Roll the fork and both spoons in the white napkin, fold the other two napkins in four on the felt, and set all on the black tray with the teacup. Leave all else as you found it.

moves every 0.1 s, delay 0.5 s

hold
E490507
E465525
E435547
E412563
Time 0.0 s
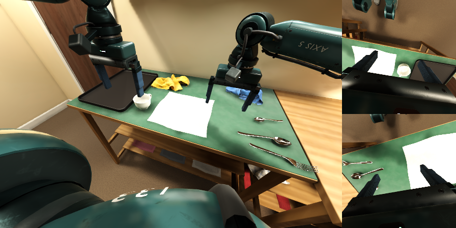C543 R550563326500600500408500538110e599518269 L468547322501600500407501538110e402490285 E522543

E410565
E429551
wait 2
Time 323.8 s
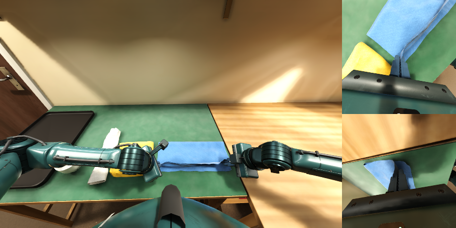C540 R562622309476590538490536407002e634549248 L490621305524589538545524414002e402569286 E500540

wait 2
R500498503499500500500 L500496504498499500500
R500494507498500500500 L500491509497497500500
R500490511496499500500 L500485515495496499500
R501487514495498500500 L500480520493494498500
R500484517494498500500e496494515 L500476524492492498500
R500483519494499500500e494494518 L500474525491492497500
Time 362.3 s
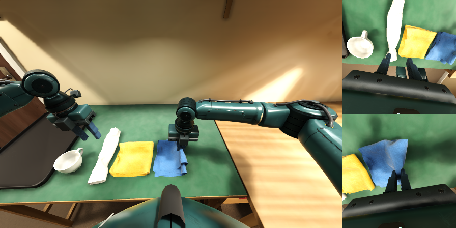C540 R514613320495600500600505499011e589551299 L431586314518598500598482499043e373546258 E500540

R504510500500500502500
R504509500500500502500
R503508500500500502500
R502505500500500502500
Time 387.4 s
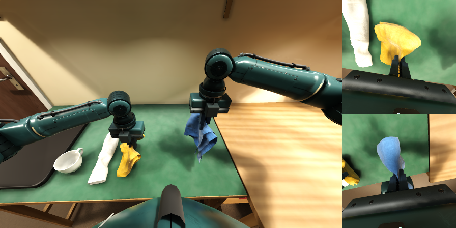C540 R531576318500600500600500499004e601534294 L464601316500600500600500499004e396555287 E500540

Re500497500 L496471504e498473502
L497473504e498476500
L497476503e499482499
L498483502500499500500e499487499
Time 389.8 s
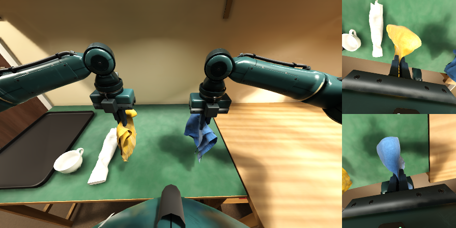C540 R531576318500600500600500499004e601534293 L461573319500600500600500499004e395535287 E500540

E594514
E621517
E640520
E648521
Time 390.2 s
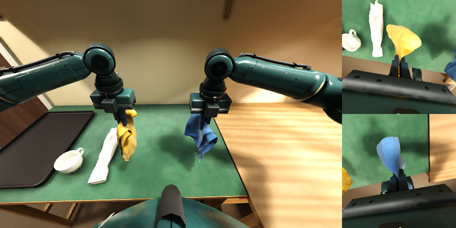C540 R533576317500600500600500497004e602534292 L463573320500600500600500498004e396535289 E501540

E644520
E628518
E603515
E569510
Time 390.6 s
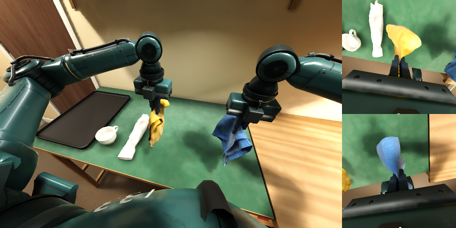C544 R568574298500600500590500457004e621532246 L505572328500600500591500458004e431533327 E525544

hold
hold
hold
hold
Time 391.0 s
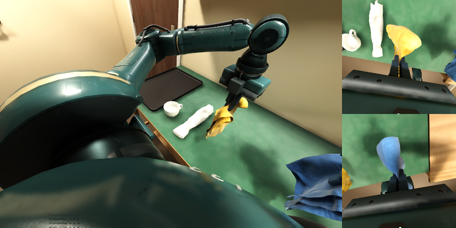C548 R598572248500600500550500413004e613530175 L564569309500600500550500413004e504531350 E560548

hold
hold
hold
E493499
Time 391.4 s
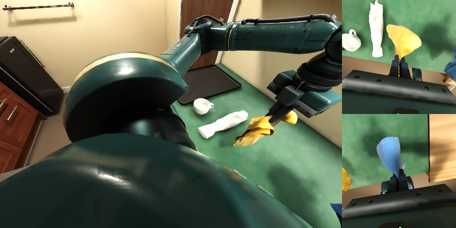C550 R601571231500600500534500406004e602529157 L578569297500600500534500406004e526531349 E570550

E472497
E442494
E409490
E381486
E362484
E353483
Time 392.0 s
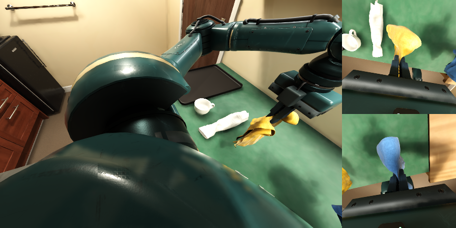C550 R601571232500600500535500406004e603529158 L577569298500600500535500406004e524531349 E569550

E356484
E370485
E395488
E427491
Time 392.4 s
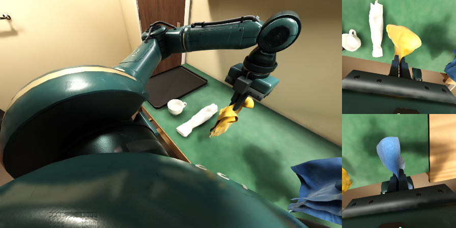C547 R590572270500600500569500427004e621530202 L542570321500600500569500428004e474532347 E546547

hold
hold
hold
hold
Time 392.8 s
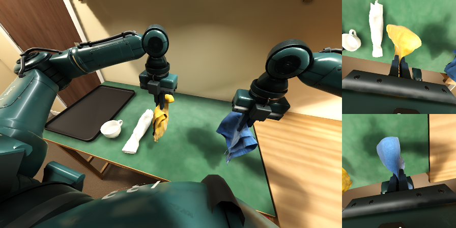C543 R548574311500600500598500480004e613532274 L480572326500600500598500480004e409533307 E511543

hold
hold
hold
hold
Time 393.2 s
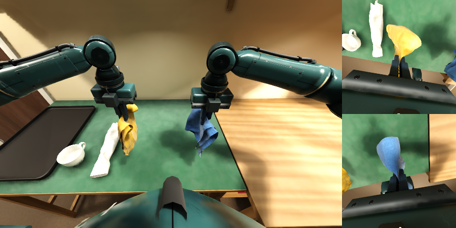C542 R531575318500600500600500499004e601533294 L461572319500600500600500499004e395534288 E500542

B500502500
B500504500
B500507500
B500509500
B500512500
B499514500
B499516500
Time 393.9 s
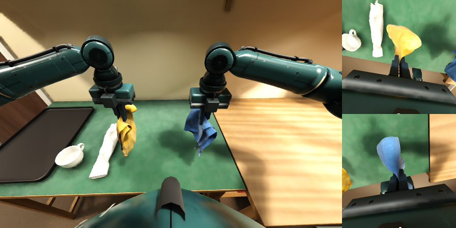C542 R531575318500600500600500499004e601533294 L461572319500600500600500500004e394534288 E500542

B500518500
B500520500
B499522501
B499524501
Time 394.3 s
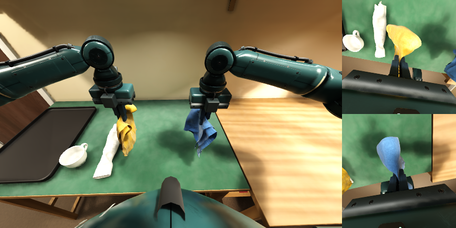C542 R531575318500600500600500499004e601533294 L461572319500600500600500500004e395534288 E500542

B500526500
B500528500
B499529500
B499531500
